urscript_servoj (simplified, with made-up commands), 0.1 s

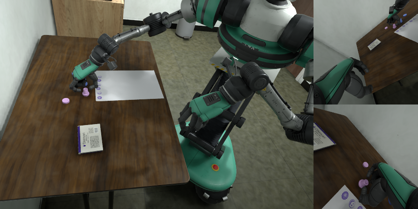R joints 10 51 1 99 31 -66 36, 514 -472 22, -1 0 -100, 89 -46 -1, 18, tips 17 24 106, 17 70 108, 7 43 74, -10 40 66, -21 39 59. L joints 51 18 -39 111 39 -91 13, 494 -8 168, -1 0 -100, -75 67 1, 38, tips 15 -20 124, 24 -73 125, 6 -73 125, -10 -40 66, -21 -39 60. Torso joints 215. Camera 965 86 655, -65 -32 -69, -57 81 16
right: servoj([0.1687, 0.8952, 0.0199, 1.7194, 0.5408, -1.1600, 0.6320])
right: rq_move(207)
right: set_thumb([0.017, 0.024, 0.106])
right: set_index([0.017, 0.070, 0.108])
right: set_middle([0.007, 0.043, 0.074])
right: set_ring([-0.010, 0.040, 0.066])
right: set_little([-0.021, 0.039, 0.059])
left: servoj([0.8834, 0.3072, -0.6888, 1.9398, 0.6792, -1.5912, 0.2199])
left: rq_move(154)
left: set_thumb([0.015, -0.020, 0.124])
left: set_index([0.024, -0.073, 0.125])
left: set_middle([0.006, -0.073, 0.125])
left: set_ring([-0.010, -0.040, 0.066])
left: set_little([-0.021, -0.039, 0.060])
set_torso([0.215])

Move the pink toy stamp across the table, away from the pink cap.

right: servoj([0.1654, 0.8888, 0.0152, 1.7121, 0.5316, -1.1475, 0.6335])
right: rq_move(208)
right: set_index([0.017, 0.071, 0.108])
right: set_middle([0.007, 0.043, 0.073])
left: servoj([0.8839, 0.3067, -0.6890, 1.9389, 0.6792, -1.5913, 0.2197])
left: rq_move(153)
left: set_index([0.024, -0.074, 0.125])
left: set_ring([-0.010, -0.040, 0.067])
left: set_little([-0.020, -0.039, 0.060])
